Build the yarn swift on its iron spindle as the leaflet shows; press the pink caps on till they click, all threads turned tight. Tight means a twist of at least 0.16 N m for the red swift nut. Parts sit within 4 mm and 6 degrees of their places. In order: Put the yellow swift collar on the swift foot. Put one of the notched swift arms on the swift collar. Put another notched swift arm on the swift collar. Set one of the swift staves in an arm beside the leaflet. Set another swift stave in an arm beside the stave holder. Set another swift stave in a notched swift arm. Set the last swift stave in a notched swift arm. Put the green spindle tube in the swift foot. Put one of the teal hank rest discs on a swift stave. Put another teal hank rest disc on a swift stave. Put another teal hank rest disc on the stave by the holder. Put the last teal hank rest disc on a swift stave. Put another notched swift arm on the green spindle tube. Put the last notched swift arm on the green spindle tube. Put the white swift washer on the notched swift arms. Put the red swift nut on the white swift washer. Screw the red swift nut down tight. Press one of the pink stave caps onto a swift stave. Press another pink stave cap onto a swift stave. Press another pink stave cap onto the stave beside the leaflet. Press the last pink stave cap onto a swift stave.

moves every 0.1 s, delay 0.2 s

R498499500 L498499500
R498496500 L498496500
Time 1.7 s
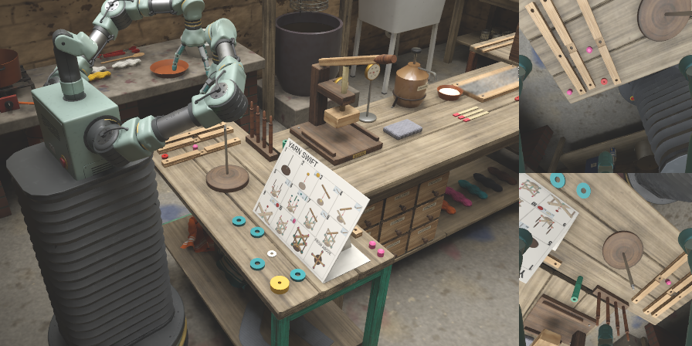C534 R471692640500600500438500578142t500418647i571541647m429541647e477656573 L440695725500600500562500422142t500582647i571459647m429459647e369646730

R498489500e500491502 L498489500e503492499
R499480500e500482502 L499480499e503483499
R499471500e500474502 L499471499e503475499
R498468499e500471503 L498468499e504473498
R498469499e500472503 L498469500e503474498
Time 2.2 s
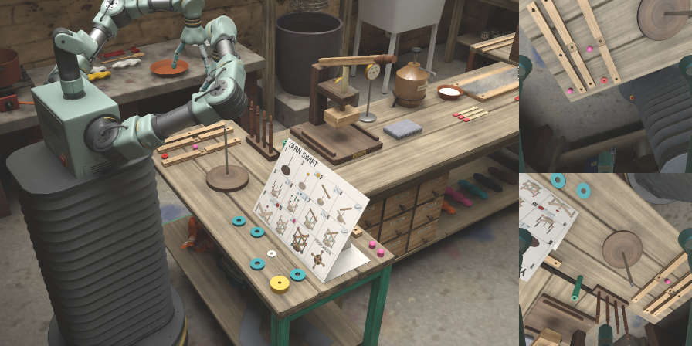C534 R471688640500600500438500578142t500418647i571541647m429541647e476650574 L440690725500600500562500422142t500582647i571459647m429459647e369640730

R498473500e500474502 L498473500e503476499
R499480500e502480502 L499481500e503480502
hold
hold
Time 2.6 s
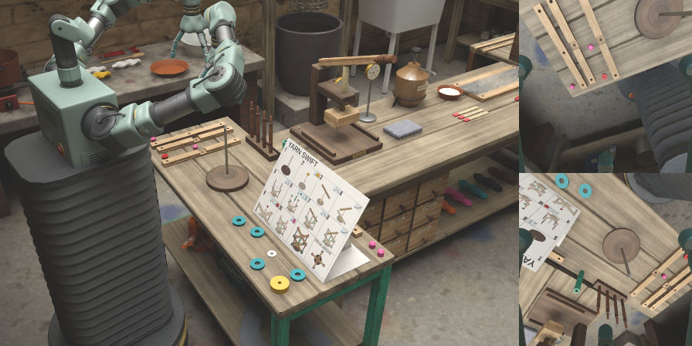C534 R470678640500600500438500578142t500418647i571541647m429541647e476641574 L439680725500600500562500422142t500582647i571459647m429459647e369631730

hold
hold
hold
hold
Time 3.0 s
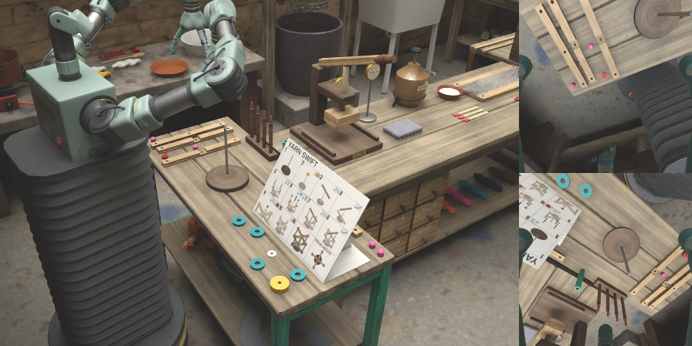C534 R471677640500600500438500578142t500418647i571541647m429541647e477640573 L440679725500600500562500422142t500582647i571459647m429459647e369630730

Ri498499499m502499499
Ri487493504
Ri480489506m503498500
Ri480489504m505497500
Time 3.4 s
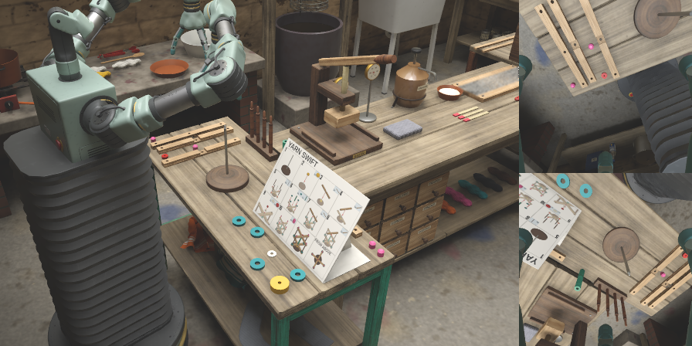C534 R471676640500600500438500578142t500418647i569540647m431540647e477640573 L440679725500600500562500422142t500582647i571459647m429459647e369630730

Ri480488503
Ri480488501m504498500
Ri481488499
Ri481489497
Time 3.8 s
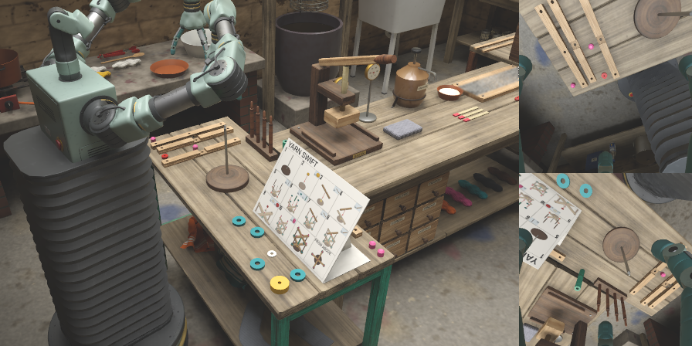C534 R471676640500600500438500578122t500418647i545526652m436537647e477640573 L440679725500600500562500422142t500582647i571459647m429459647e369630730

Ri481489496
Ri483491496
Ri488493497
Rt500499500
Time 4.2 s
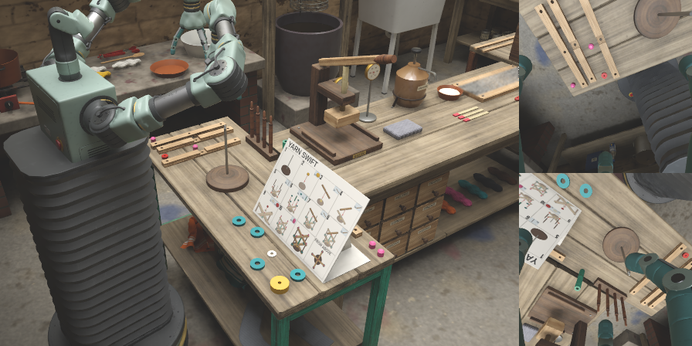C534 R471676640500600500438500578103t500418647i521512650m437536647e477640573 L440679725500600500562500422142t500582647i571459647m429459647e369630730

hold
Rt500498500
hold
R497498500t500498499
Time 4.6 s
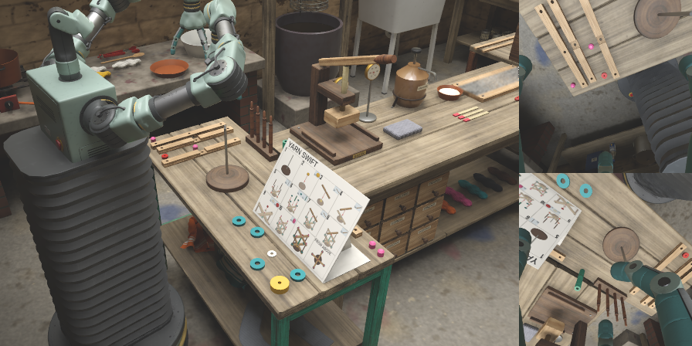C534 R471676640500600500438500578098t500416646i512507647m437536647e477640573 L440679725500600500562500422142t500582647i571459647m429459647e369630730

hold
R497497500
hold
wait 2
R500506493500502500500 L494505506t500497500i497502500m503502500
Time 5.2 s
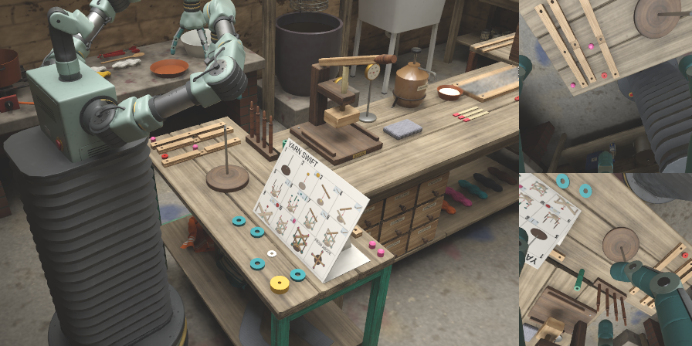C534 R470676640500600500438500578099t500415646i512507647m437536647e476640574 L440679725500600500562500422142t500582647i571459647m429459647e370630730

R503514485499504501500 L489512513t500488500i490506500m510506500
R509525475498508501500 L484522523500501500500t500488500i490506500m510506500
R514533468497511502500 L480529529t500490500i491505500m509505500
R520541461496515503500 L477538536500502500500t500494500i490505500m510505500
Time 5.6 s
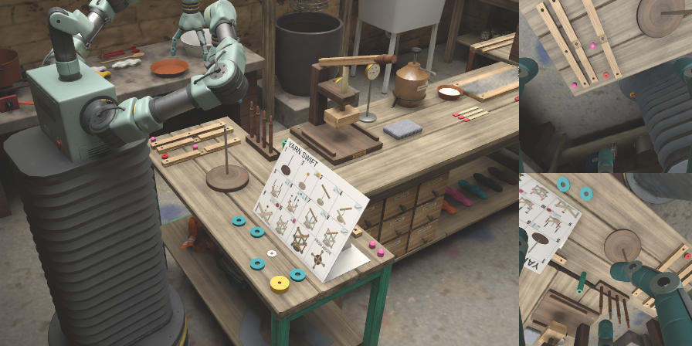C534 R472680636499600499441500581099t500415646i512507647m437536647e478643569 L437682729500600500562500421128t500572647i562464647m438464647e367632733

R524546456495519504500 L474543541500503500500t500495500i490505500m510505500
R526548453494522504500 L472546545500503500500t500495500i491506500m509506500
R527549452492525503500 L471546546500503500500t500494500i491506500m509506500
R527549452491527503500 L470546546500503500500t500493500i490506500m510506500
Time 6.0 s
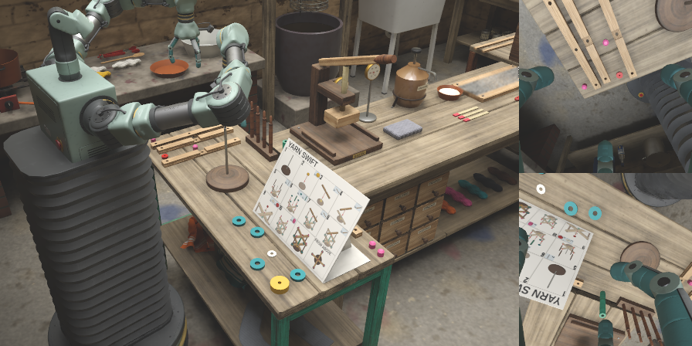C534 R480696621494600494460503592099t500415646i512507647m437536647e479654556 L429697743500600500559500420105t500564647i551470647m449470647e358641743

R528550452490529503500 L470547546500504500500t500492500i490505500m510505500
R528550452489530503500 L471547546t500491500i496502500m504502500
R528550452488531502500 L471547546500503499500t500491500i496502500m504502500
R528549452487532501500 L472546545500503499500t500492500
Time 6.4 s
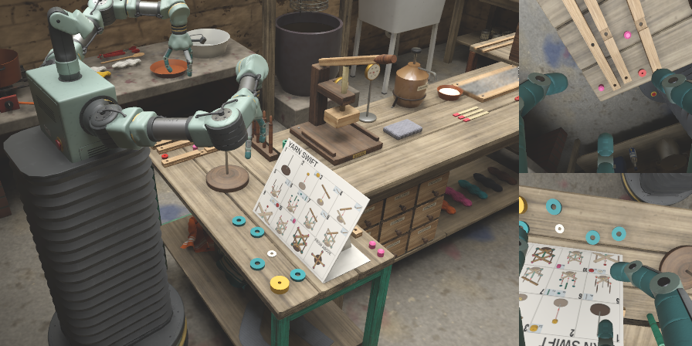C534 R490714604486598487493513599099t500415646i512507647m437536647e477665545 L419714759500600500556500417083t500554647i541476647m459476647e349651750

R528549452486532500500 L472544543501503500500t500501500
R527549452484532499500 L475539539501502500500t500494499i488507498m512507498
R526550452484532499500 L478533533501502500500t500496500i499501500m501501500
R525551451483531498500 L483526526t500492499i493504499m507504499
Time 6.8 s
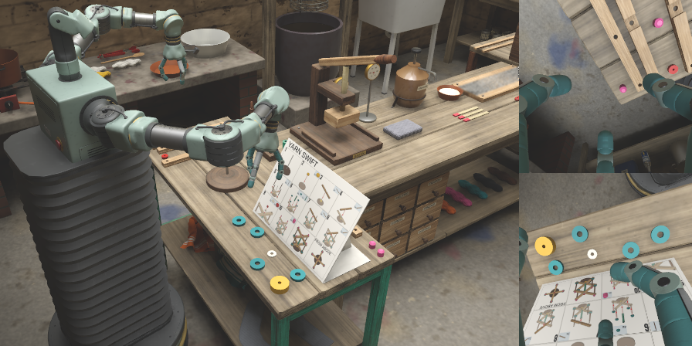C534 R500732587477595477531529591099t500415646i512507647m437536647e476673540 L410730775500600500553500415073t500548647i536479647m464479647e343661754

R524552451483530497500 L488519518t500499500i505497500m495497500
R523553452483528496500 L493510511
R521553452484527496500
R516554453484525496500
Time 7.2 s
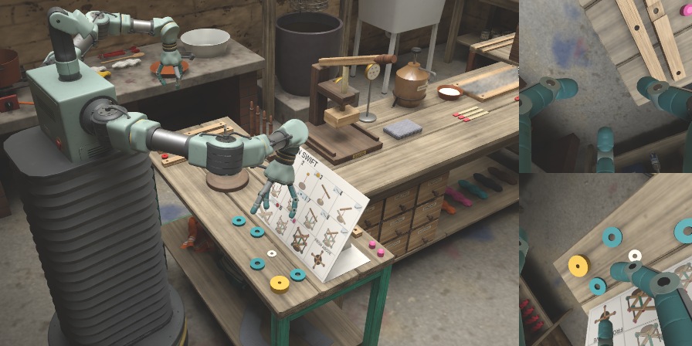C534 R509751569469590468561544565099t500415646i512507647m437536647e477680541 L406738783500600500552500415068t500543646i536479646m464479646e341666755

R511554456485522496500
R505550462488517496500 L498499499
R499544468490513496500
R494535477494509497500
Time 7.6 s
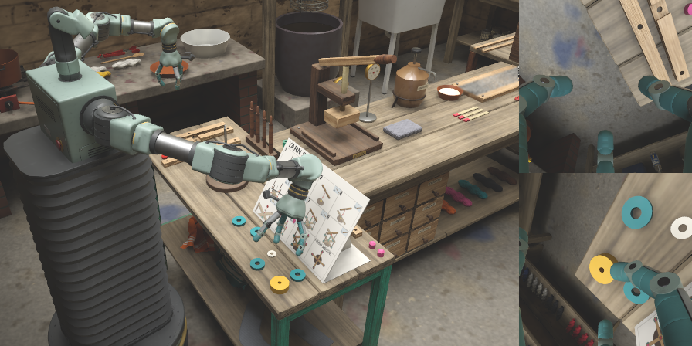C534 R513770554462584462578551537099t500415646i512507647m437536647e478691546 L406738783500600500552500415072t500544647i538478646m462478646e341666755

R492525484496505498500
R494514492
R496505497499501499500
hold
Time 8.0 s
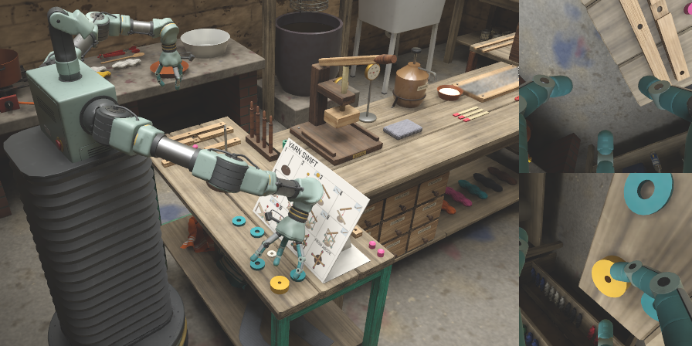C534 R512781547461583460581551527099t500415646i512507647m437536647e477697547 L405738783500600500552500415072t500544647i538478646m462478646e341666755

hold
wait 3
L498497499
hold
hold
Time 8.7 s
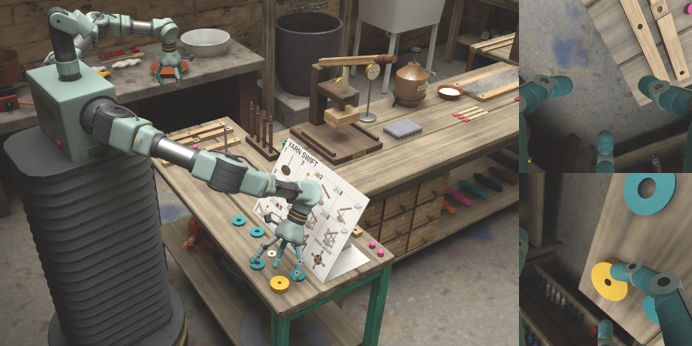C534 R512781547461583460582551526099t500415646i512507647m437536647e477697547 L405738783500600500552500415072t500544647i538478646m462478646e341666755

hold
R498503498
R497508496
R495513494500499500500
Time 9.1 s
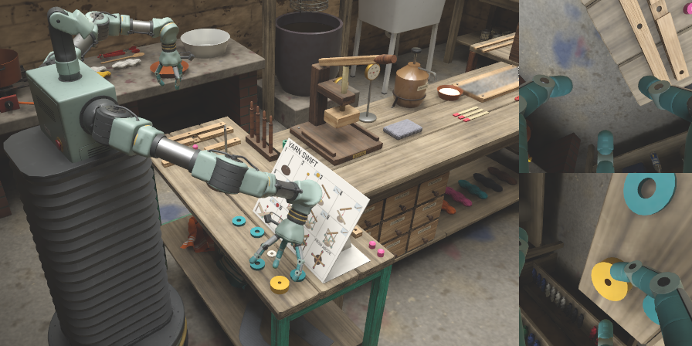C534 R512781546461583460582551526099t500415646i512507647m437536647e477698547 L405738783500600500552500415072t500544647i538478646m462478646e341666755

R493515493
R492514493
R492513493
R493510494
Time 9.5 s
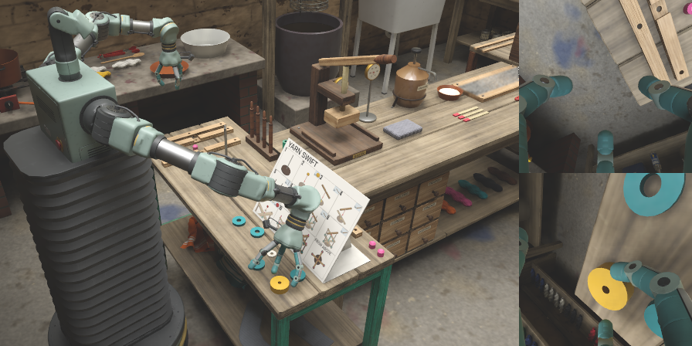C534 R510787544461583459581551527099t500415646i512507647m437536647e476700546 L405738783500600500552500415072t500544647i538478646m462478646e341666755

R494508496
hold
R498501499
hold
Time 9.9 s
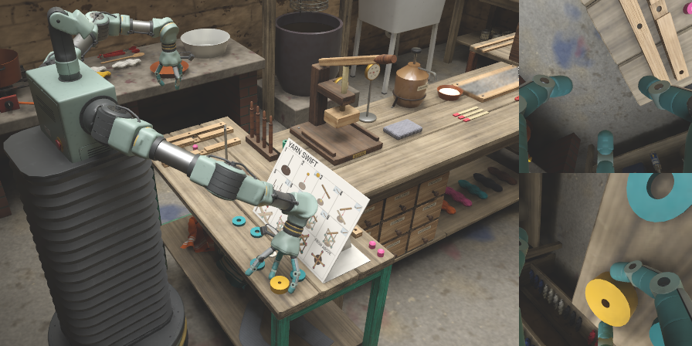C534 R508790543461583460582551527099t500415646i512507647m437536647e476702546 L405738783500600500552500415072t500544647i538478646m462478646e341666755

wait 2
Ri496498499m514492501
Rm519489503
Rm515491503
Ri497499500m511493503
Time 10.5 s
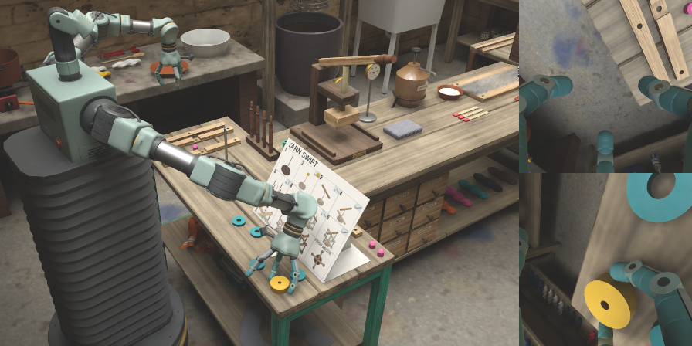C534 R508791543461583460582551527092t500415646i511506647m444532647e476702546 L405738783500600500552500415072t500544647i538478646m462478646e341666755

Ri493500499m512494503
Ri490501497m514494502
Ri486502496
Ri484503494m514495501
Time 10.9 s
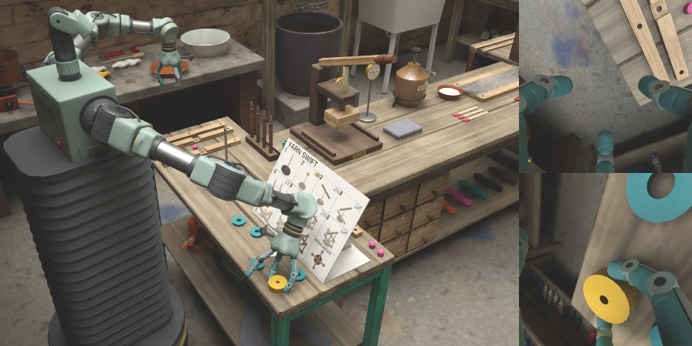C534 R508790543461583460582551527088t500414646i512504648m450527651e476702546 L405738783500600500552500415072t500544647i538478646m462478646e341666755

Ri481504492
hold
hold
hold
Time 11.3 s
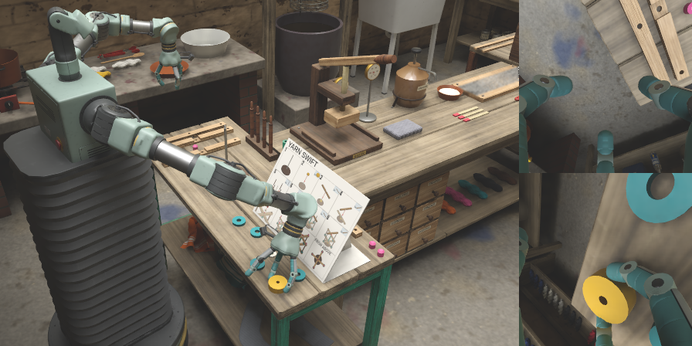C534 R508790543461583459582551527087t500414646i509504647m448528651e476702546 L405738783500600500552500415072t500544647i538478646m462478646e341666755

R498489499501499500500
R498478500502498501500e503484495
R498465504505494503500e502477490
R498456511508490506500e500473490
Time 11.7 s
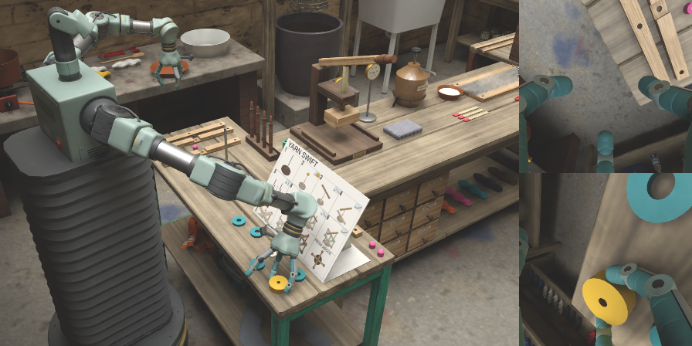C534 R508789543462583459581551528087t500414646i508505646m447529651e475700544 L405738783500600500552500415072t500544647i538478646m462478646e341666755

R497446521513484508500
R496441531516479510500
R495441537519474511500 L498500500
R494444540520472512500
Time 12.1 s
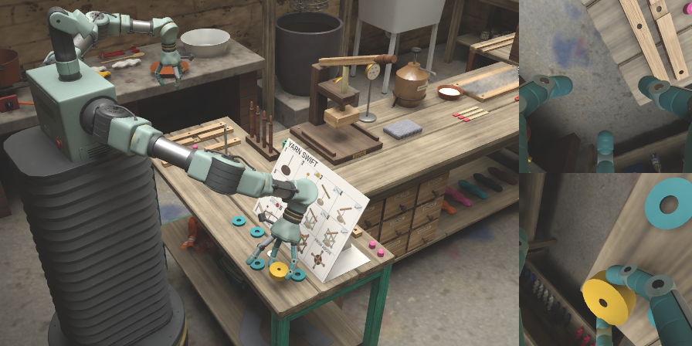C534 R508773547461585464573552545087t500414646i507505646m447529651e475689539 L405738783500600500552500415072t500544647i538478646m462478646e341665755

R494448542521471511500
R493453542521470511500
R492458541521470510500
R492461540521470509500
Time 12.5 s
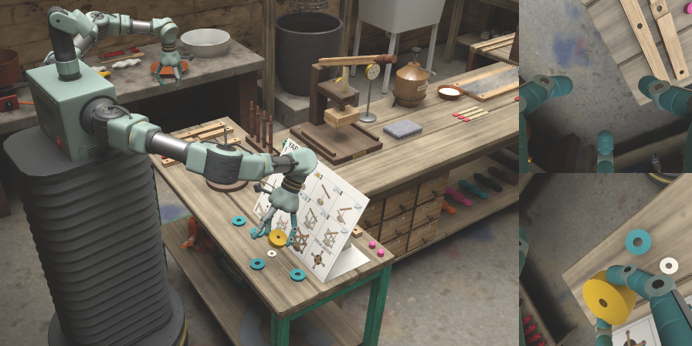C534 R507755562461588472545545577087t500414646i507505646m447529651e475681538 L405738783500600500552500415072t500544647i538478646m462478646e341666755

R492464539521470508500
R492465539522469507500
R491468538522469506500
R491469537522469505500
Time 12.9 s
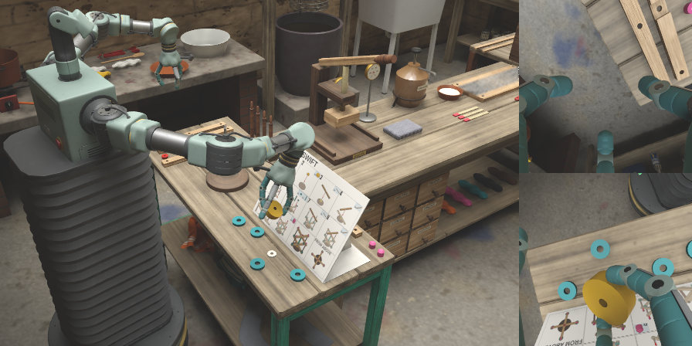C534 R504741576461590480508525596087t500414646i507505646m447529651e476676541 L405738783500600500552500415072t500544647i538478646m462478646e341666755

R491471537521469505500
R491472537521469504500
R491474536521468503500
R490475536522468502500
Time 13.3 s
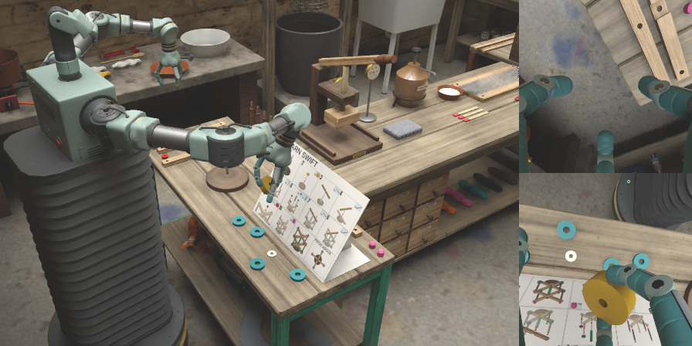C534 R502731590461591489470499595087t500414646i507505646m447529651e478672544 L405738783500600500552500415072t500544647i538478646m462478646e341666755

R490475536522468501500
R490476536521469501500
R490477536521469500500
R489478536521469499500
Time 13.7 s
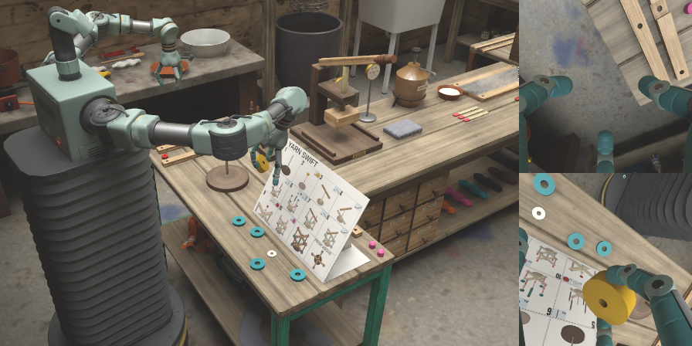C534 R499723603461592498436475573087t500414646i507505646m447529651e479669548 L405738783500600500552500415072t500544647i538478646m462478646e341666755

R489479536522469498500
R489480536521469497500
R489481536521469496500e504492518
R488481537521468495500
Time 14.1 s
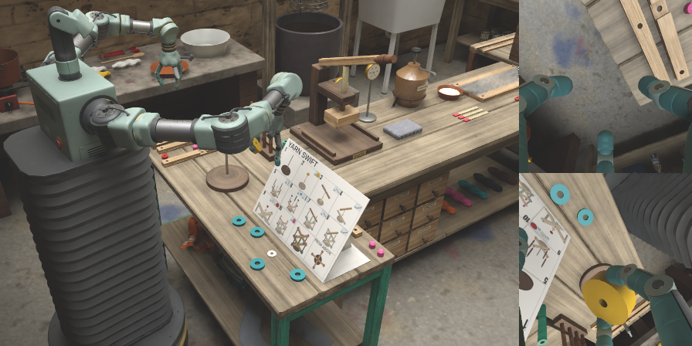C534 R496715616462592507415462536087t500414646i507505646m447529651e481667553 L405738783500600500552500415072t500544647i538478646m462478646e341666755

R488482537521468494500
R487483538521469494500
R487484538521469493500
R487485539521469492500
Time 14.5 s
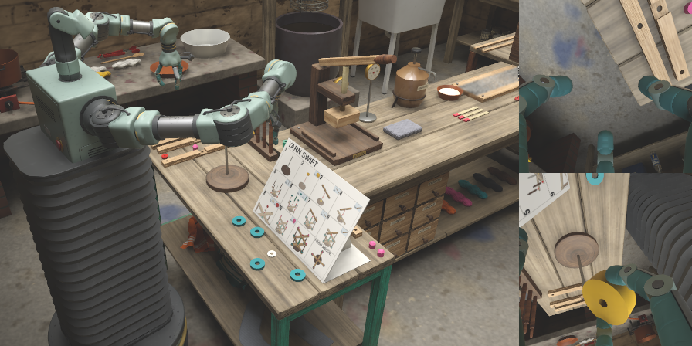C534 R492709630463592515407464490087t500414646i507505646m447529651e482665559 L405738783500600500552500415072t500544647i538478646m462478646e340666755

R486487540520469491500
R485488540520470491500
R484490542520470490500
R484492543520470489500
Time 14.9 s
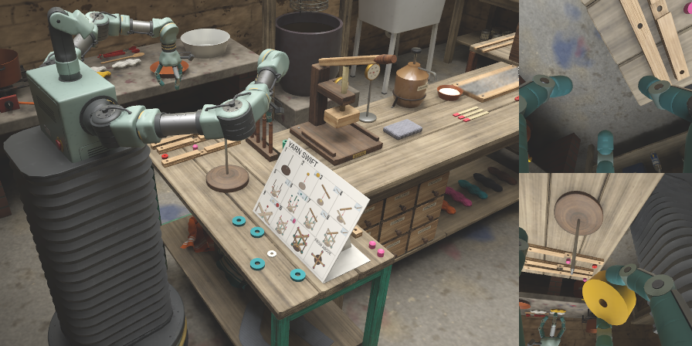C534 R488705644464590524416481449087t500414646i507505646m447529651e483665566 L405738783500600500552500415072t500544647i538478646m462478646e340666755

R483495545520470488500
R483498546520470487500
R481505547520470487500
R481512547519471486500
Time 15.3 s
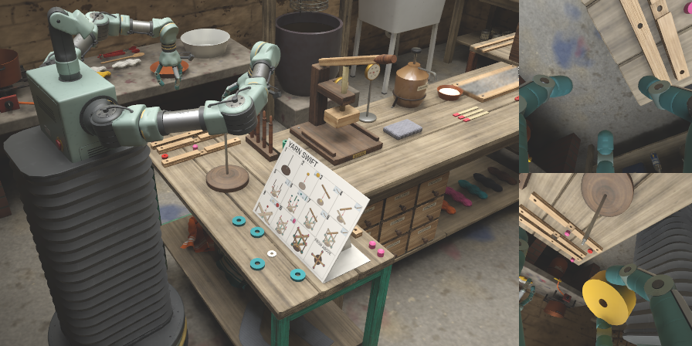C534 R483702660466588533440507420087t500414646i507505646m447529651e485666576 L405738783500600500552500415072t500544647i538478646m462478646e340666755

R482521544518473486500
R484530538517475486500
R487538527515478488500
R491542517513481489500
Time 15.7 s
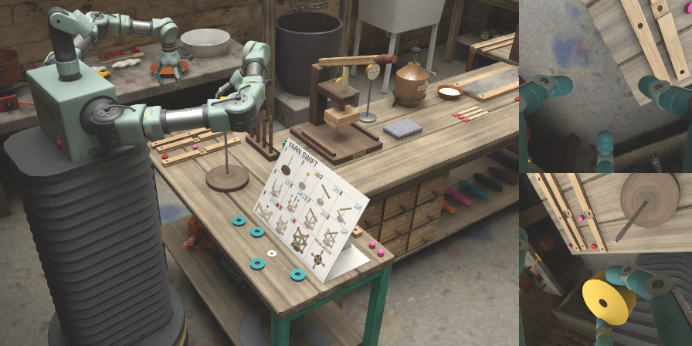C534 R477708677468586540475533409087t500414646i507505646m447529651e485672585 L405738783500600500552500415072t500544647i538478646m462478646e340666755

R495538509510486492500
R497530503507491494500
R499517500504495497500
hold
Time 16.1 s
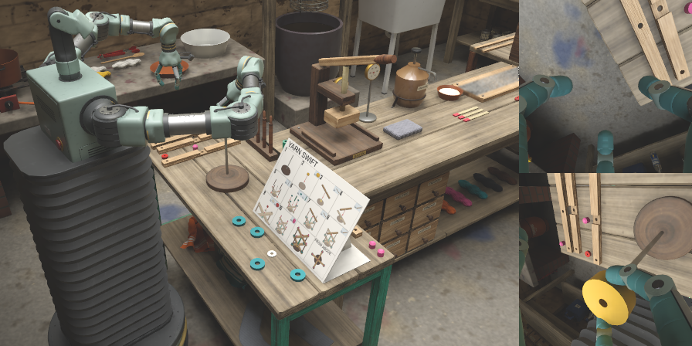C534 R474722684469583546500548412087t500414646i507505646m447529651e486681587 L405738783500600500552500415072t500544647i538478646m462478646e340666755

hold
hold
hold
hold
R500499498
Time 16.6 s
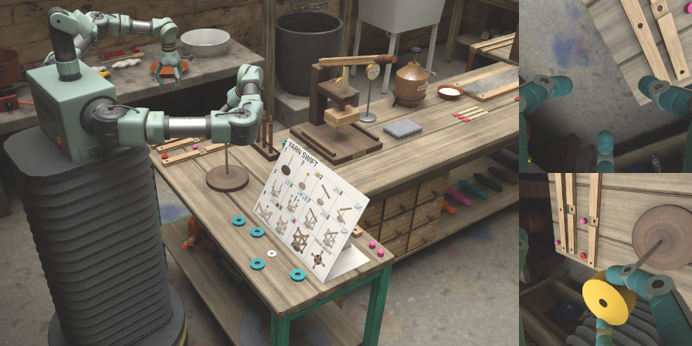C534 R474725684469583547503550413087t500414646i507505646m447529651e486683586 L405738783500600500552500415072t500544647i538478646m462478646e340666755

R500499497
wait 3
R499499499
R499501500499500500500
R499502500498500500500
R499504501497500500500
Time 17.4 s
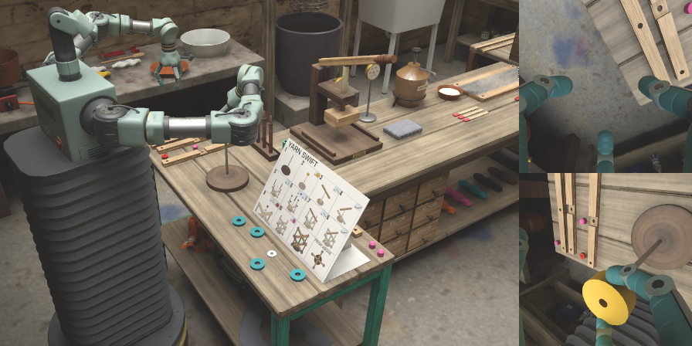C534 R474725684469583547503550413087t500414646i507505646m447529651e486683586 L405738783500600500552500415072t500544647i538478646m462478646e340666755

R499504501
R498504501498500501500
R498504500
R499505499
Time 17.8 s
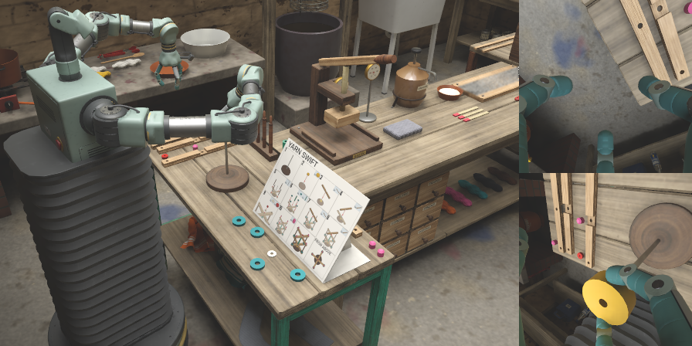C534 R474727685469584544503548412087t500414646i507505646m447529651e485683588 L405738783500600500552500415072t500544647i538478646m462478646e340666755

R499505499
R499505499
R499505499
R499505498
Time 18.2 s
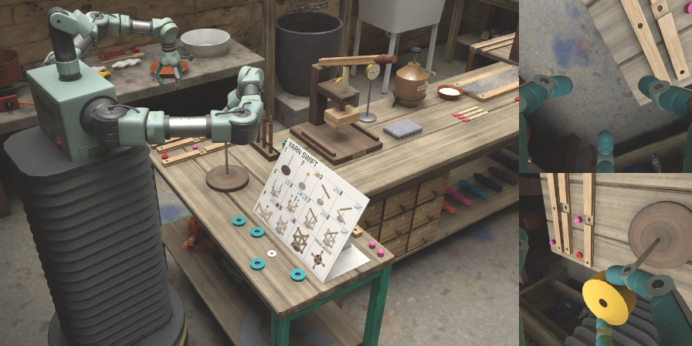C534 R474729685468584544503547412087t500414646i507505646m447529651e485684589 L405738783500600500552500415072t500544647i538478646m462478646e340666755

R500505498
R500505498
R500505499
R499505499
